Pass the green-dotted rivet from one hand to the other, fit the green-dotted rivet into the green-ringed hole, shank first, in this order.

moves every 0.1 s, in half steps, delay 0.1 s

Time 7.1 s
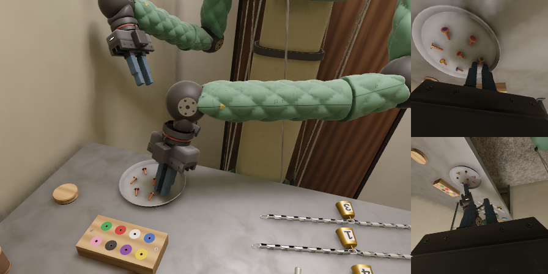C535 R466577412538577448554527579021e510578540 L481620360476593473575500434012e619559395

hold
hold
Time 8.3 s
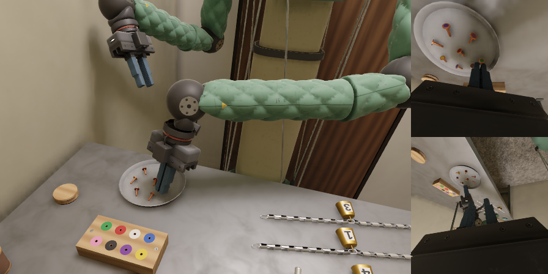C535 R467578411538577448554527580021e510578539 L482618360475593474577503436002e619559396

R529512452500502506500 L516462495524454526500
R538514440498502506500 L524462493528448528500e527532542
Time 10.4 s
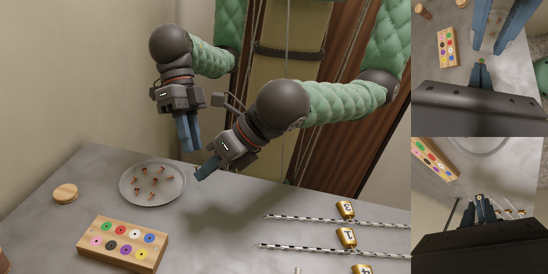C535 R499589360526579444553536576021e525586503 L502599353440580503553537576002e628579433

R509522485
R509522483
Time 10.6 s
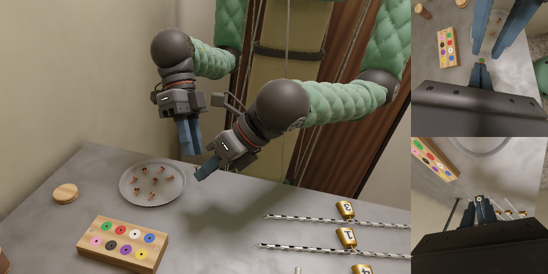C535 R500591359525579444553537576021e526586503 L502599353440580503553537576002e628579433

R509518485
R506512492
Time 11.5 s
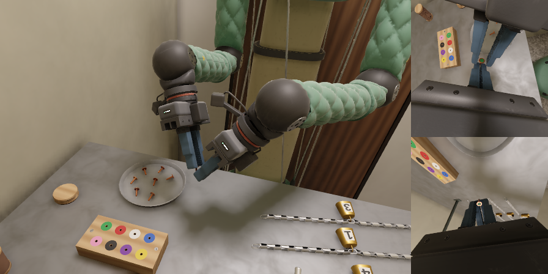C535 R501595356525579444553537576017e526586502 L502599353440580503553537576002e628579433

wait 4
L502496500500500500524
hold
hold
hold
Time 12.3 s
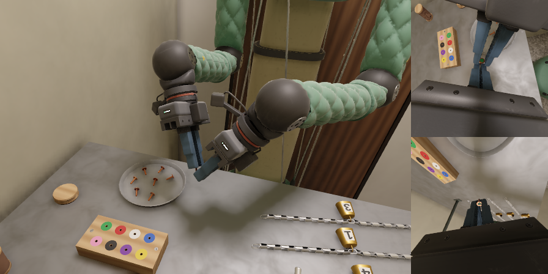C535 R501595356525579444553537576011e526586502 L502599353440580503554537576002e628579433

hold
hold
hold
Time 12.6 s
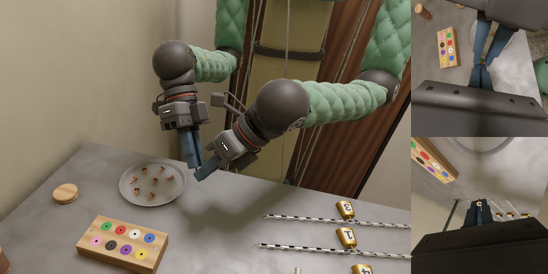C535 R501595356525579444553537576011e526586502 L502599352440580503554537576008e628579433

hold
hold
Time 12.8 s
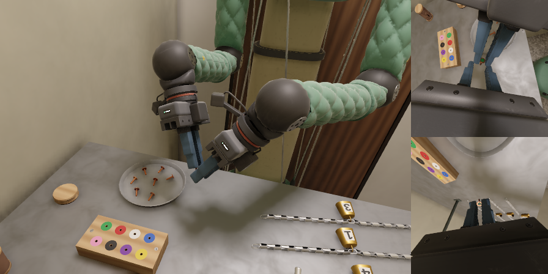C535 R501595356525579444553537576011e526586502 L502599352440580503553537576026e628579433

hold
R494498502504498504500 L504500500
R480498499510494507500 L506502498
R453498489519486513500 L508504495
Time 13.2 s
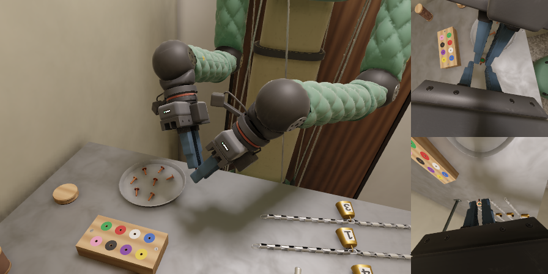C535 R501595356525580445552537577011e526586501 L503599352440580503553537576026e628579433

R429500478529480518500 L509504491
R404506460537474520500 L511504491
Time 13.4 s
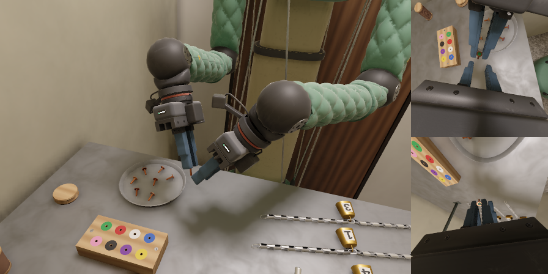C535 R497596355524583450548534581011e519586497 L503600352440580503554537576026e629579433

R393512449539474518500 L509504491
R383516441537472516500e370458370 L510504493
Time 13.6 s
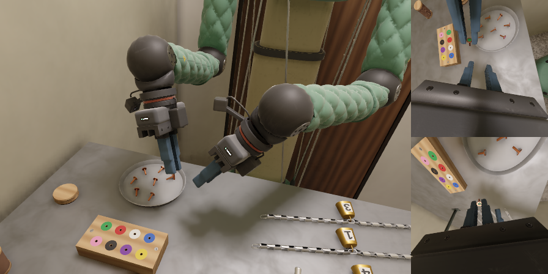C535 R487597351522591463538527589011e506585488 L504601351440580503554537576026e629579432

R389520443535472514500e379448378 L510502493
R403526450533474514500e362434399 L512500495
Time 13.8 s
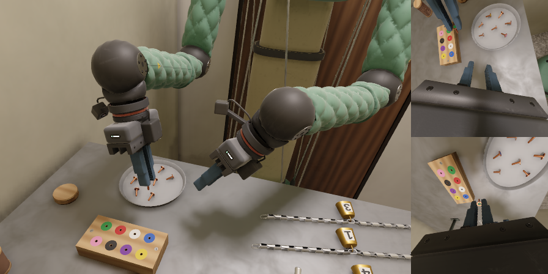C535 R475599345519596478528516595011e492581475 L504602349440580503554537576026e630579432

R422530461529480512500e354426423 L510498495
R443530476518488507500e385436453 L508496498
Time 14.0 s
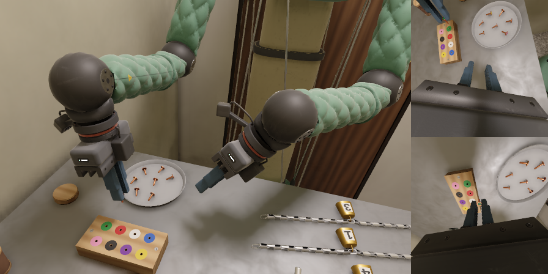C535 R464602339516598492517505598011e479574465 L505602349440580503553537576026e630579432

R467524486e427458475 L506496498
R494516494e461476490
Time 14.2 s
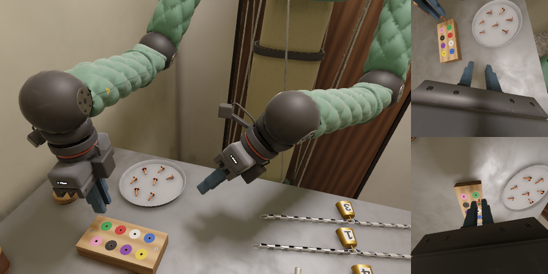C535 R457606336513599501513497599011e465568460 L506602348440580503553537576026e631579432

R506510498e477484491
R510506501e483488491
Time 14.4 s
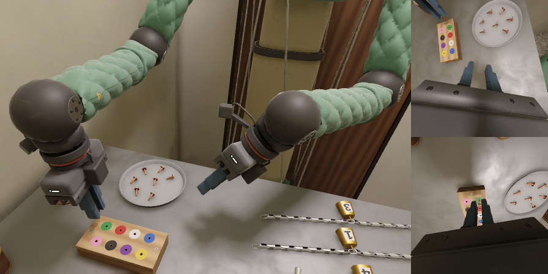C535 R456608335513599501512497599011e461565460 L506602348440580503554537576026e631579431

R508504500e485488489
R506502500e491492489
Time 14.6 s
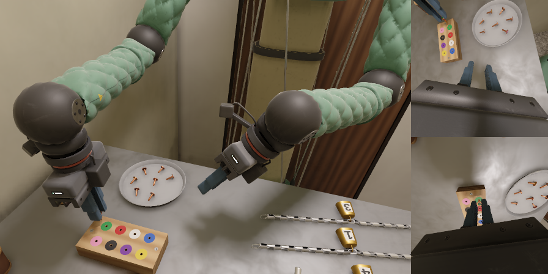C535 R457609335513599501512497599011e459564460 L506602348440580503553537576026e631579431

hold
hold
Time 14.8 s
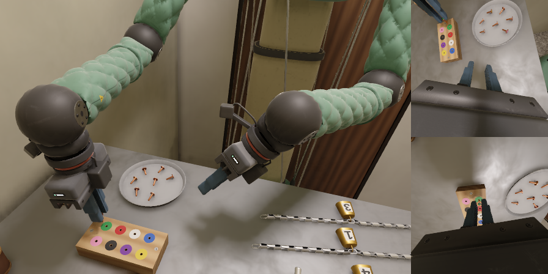C535 R457609334513599501512498599011e457563460 L506602348440580503553537576026e631579431

hold
hold
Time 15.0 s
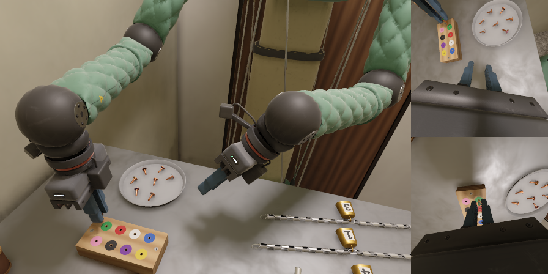C535 R457609334513599501512498599011e457563460 L506602348440580503553537576026e631579431

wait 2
R504500500e495494486
R506504498e489490487
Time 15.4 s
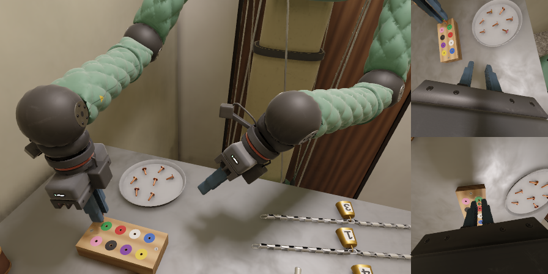C535 R457610334513599501512498599011e457563460 L506602348440580503553537576026e631579431

R508506498e485486487
R508504498e485486487
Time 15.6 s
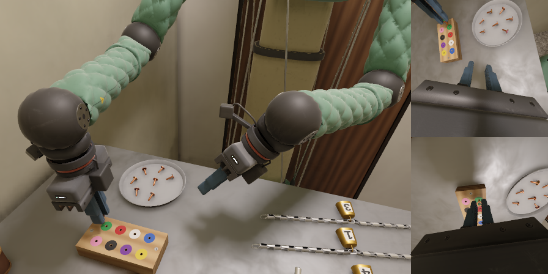C535 R458611334513599501512497599011e456563460 L506602348440580503553537576026e631579431

R506502500e485486489
Re483486489
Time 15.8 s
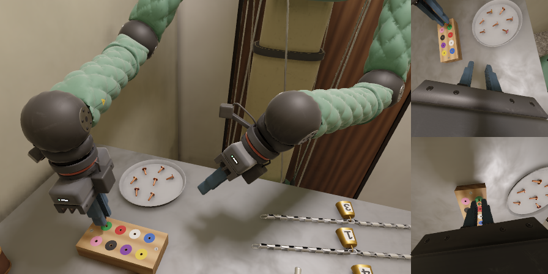C535 R458611334513599501512497599011e454561460 L506602348440580503554537576026e631579431

R504498500e483484489
R504498502e485486487
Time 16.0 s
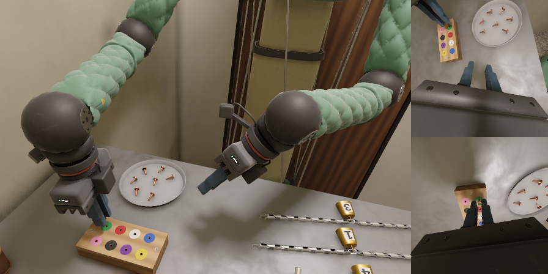C535 R458612334513599501512498599011e452560460 L506602348440580503553537576026e631579431

Re491490489
R504498504
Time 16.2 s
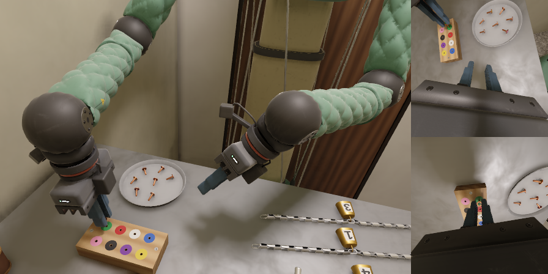C535 R458612334513599501512498599011e450559460 L506602348440580503553537576026e631579431

R498498502
R498500500 L500496502
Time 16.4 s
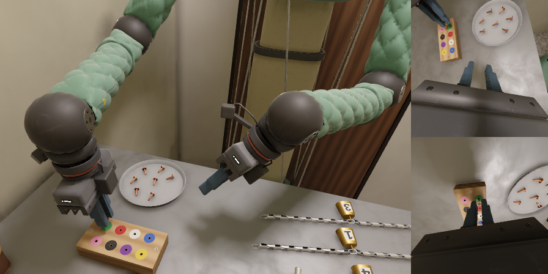C535 R459612334513599501512498599011e449559460 L507602348440580503553537576026e631579431

R498500500
R500502502
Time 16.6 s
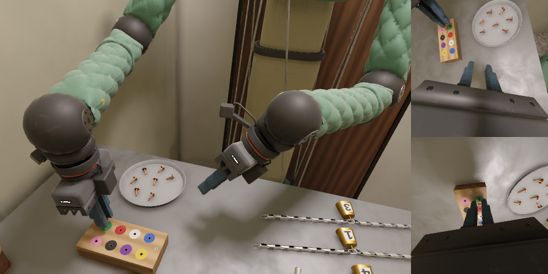C535 R459612334513599501512497599011e449558460 L507602348440580503554537576026e631579431

L502498502
hold
hold
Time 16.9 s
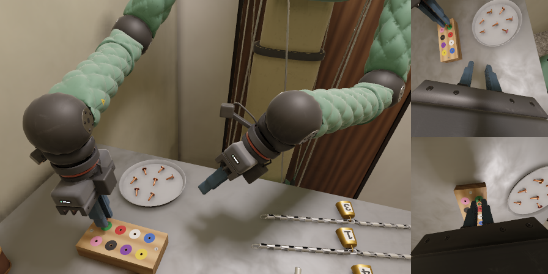C535 R459612334513599501512497599011e449558460 L507602348440580503553537576026e631579431

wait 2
R500504502
hold
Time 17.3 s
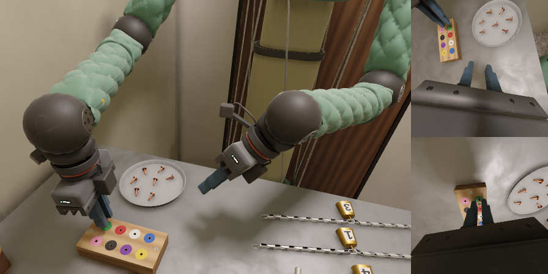C535 R459612334513599501512498599011e449558460 L507602348440580503553537576026e631579431

R500506502
hold
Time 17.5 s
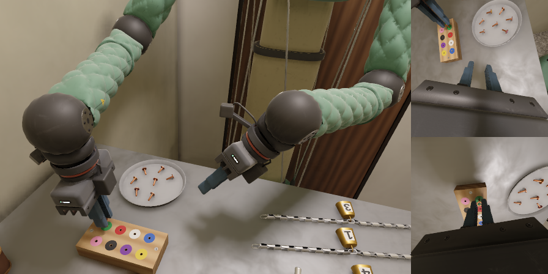C535 R459612334513599501512497599011e449558460 L507602348440580503553537576026e631579431

hold
R502500502
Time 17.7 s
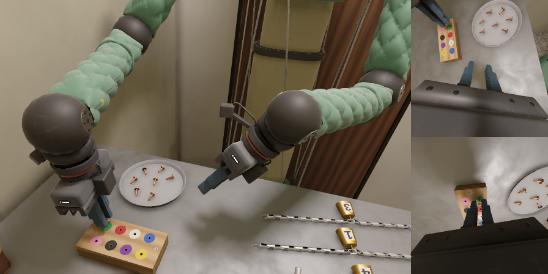C535 R459612334513599501512497599011e449558460 L507602348440580503553537576026e631579431

R502494502
R500492502
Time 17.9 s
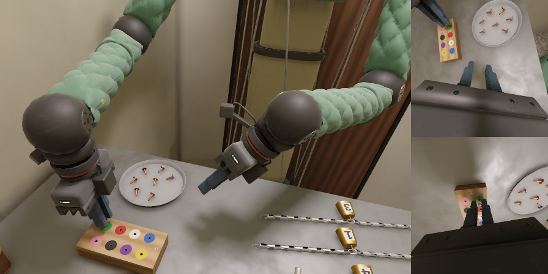C535 R459612334513599501512498599011e449558460 L507602348440580503553537576026e631579431

R496492502
R496496502
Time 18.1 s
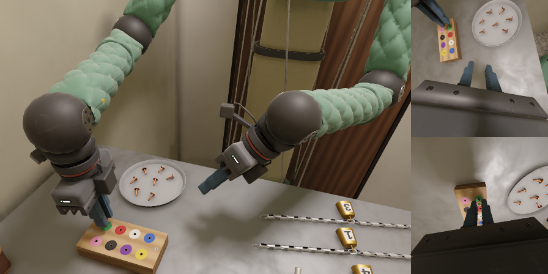C535 R459612334513599501512497599011e449558460 L507602348440580503553537576026e631579431

hold
R498498502
R500500502
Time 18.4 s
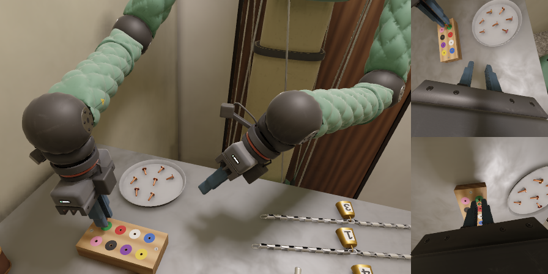C535 R459612334513599501512497599011e449558460 L507602348440580503553537576026e631579431

hold
hold
R500500502
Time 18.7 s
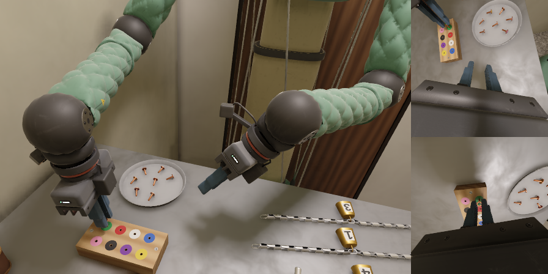C535 R459612334513599501512498599011e449558460 L507602348440580503553537576026e631579431

R500500500
R500502500
R500504502
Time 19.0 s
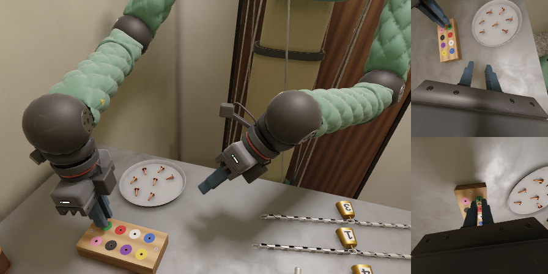C535 R459612334513599501512497599011e449558460 L507602348440580503554537576026e631579431

hold
hold
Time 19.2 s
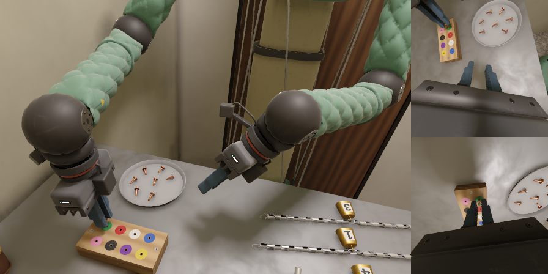C535 R459612334513599501512497599011e449558460 L507602348440580503553537576026e631579431

hold
R500500502
R498496502
hold
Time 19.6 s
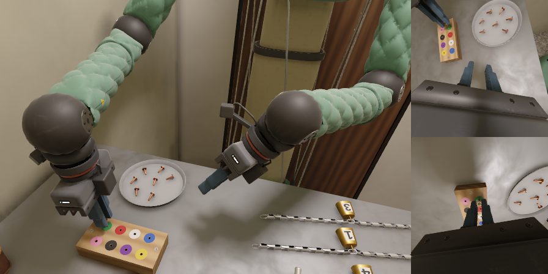C535 R459612334513599501512497599011e449558460 L507602348440580503553537576026e631579431

hold
R496498504
hold
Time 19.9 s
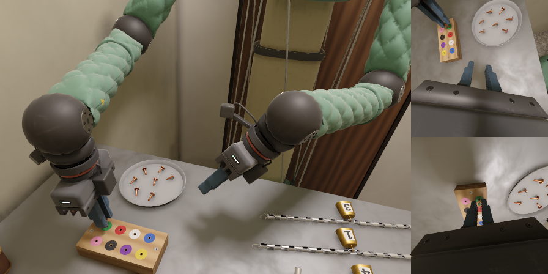C535 R459612334513599501512497599011e449558460 L507602348440580503553537576026e631579431

hold
R496498502
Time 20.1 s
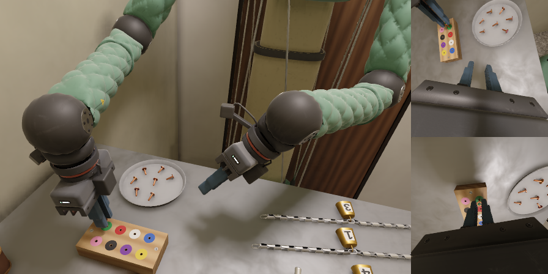C535 R459612334513599501512497599011e449558460 L507602348440580503553537576026e631579431

R496500502
R496500504
R498502504 L502498500
R498504502
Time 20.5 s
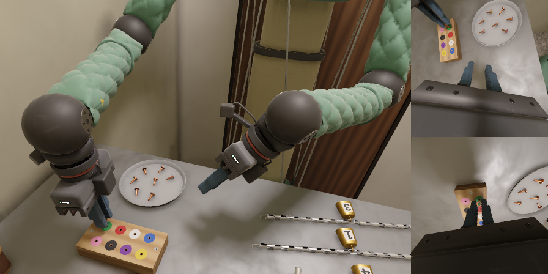C535 R459612334513599501512497599011e449558460 L507602348440580503553537576026e631579431

hold
hold
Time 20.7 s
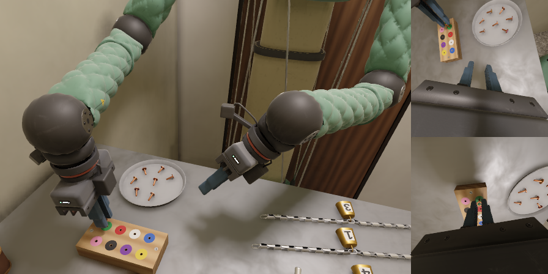C535 R459612334513599501512497599011e449558460 L507602348440580503553537576026e631579431

L500498502
hold
R498502504
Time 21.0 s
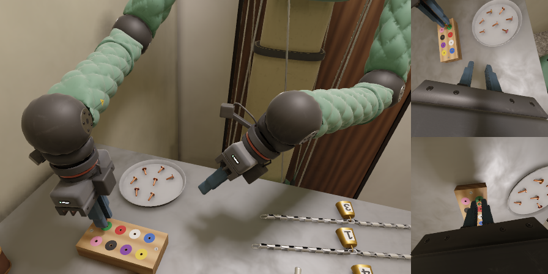C535 R459612334514599501512497599011e449558460 L507602348440580503553537576026e631579431

R498496504
R500490502
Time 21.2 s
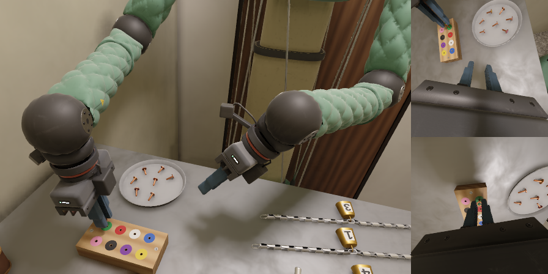C535 R459612334513599501512497599011e449558460 L507602348440580503553537576026e631579431

R498488502
hold
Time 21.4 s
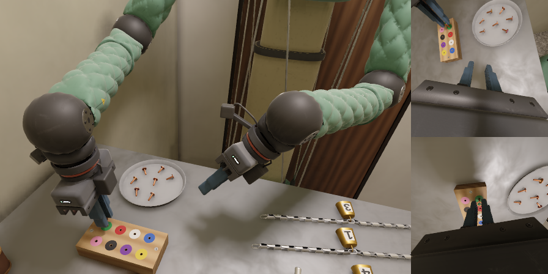C535 R459612334513599501512497599011e449558460 L507602348440580503553537576026e631579431

hold
hold
R496494502e515506487
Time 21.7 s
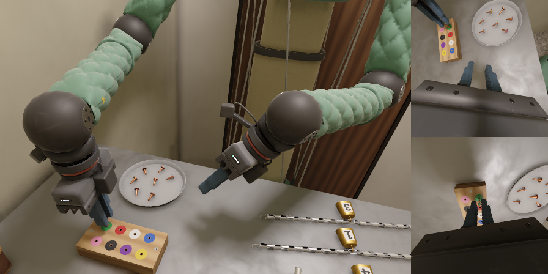C535 R459611334513599501512497599011e449558460 L507602348440580503553537576026e631579431

Re535518488
Re555530485
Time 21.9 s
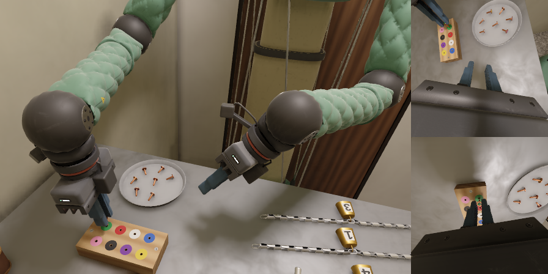C535 R458611334513599501512498599011e449558460 L507602348440580503553537576026e631579431

Re559530484
R508494500e555526483
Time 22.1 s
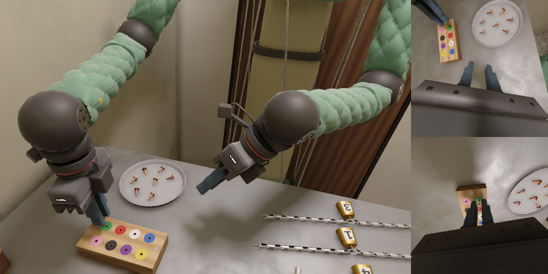C535 R458611334514599501512498599011e454561460 L506602348440580503554537576026e631579431

Re535514484
R502496502 L502496502
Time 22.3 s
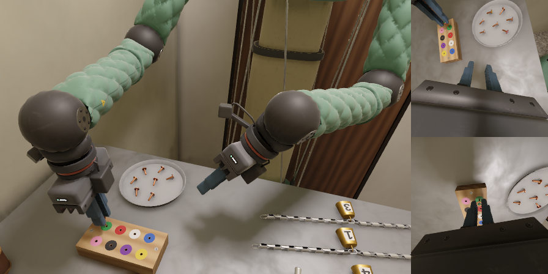C535 R458611334514599501512498599011e460565460 L506602348440580503554537576026e631579431

hold
hold
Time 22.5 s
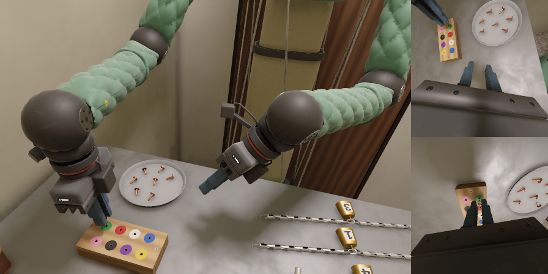C535 R459611333513599501512498599011e462565459 L507602348440580503553537576026e631579432

hold
R502496502 L502496500
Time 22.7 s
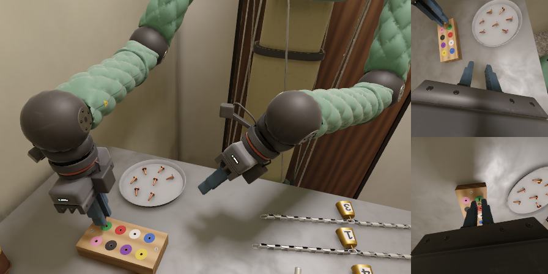C535 R458611334513599501512498599011e461565459 L506602348440580503553537576026e631579431

R504498502 L504496500
R504500502e487490491
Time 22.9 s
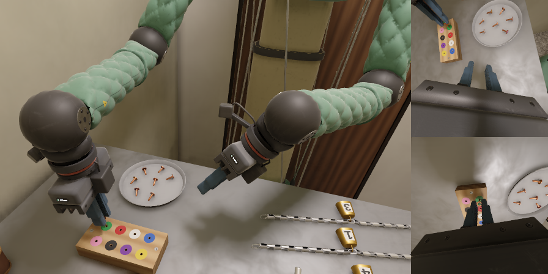C535 R458611334513599501512498599011e461565459 L506602348440580503554537576026e631579431

R502502502e477484491
Re475482490
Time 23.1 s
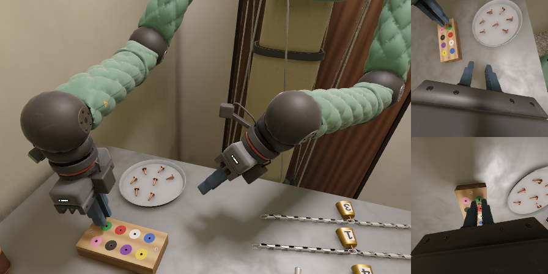C535 R459612334513599501512498599011e461565460 L507602348440580503553537576026e631579431

R502500502e481486489
Re481486489
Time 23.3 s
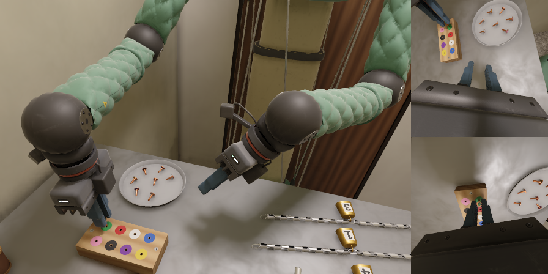C535 R458612334513599501512497599011e458563460 L507602348440580503553537576026e631579431

R502498500e481484487
R502498500e483484487
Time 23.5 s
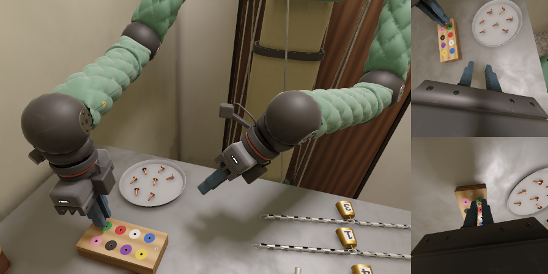C535 R458612334513599501512498599011e455562460 L506602348440580503554537576026e631579431

R502498502e491490487
hold
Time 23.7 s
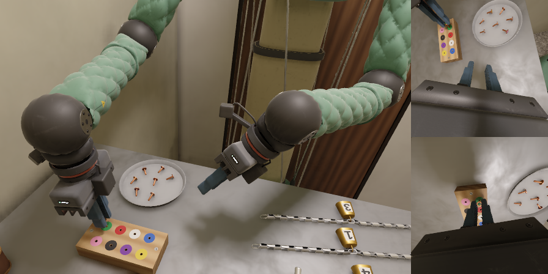C535 R458612334513599501512497599011e453561460 L506602348440580503553537576026e631579431

R504500502
R504500502
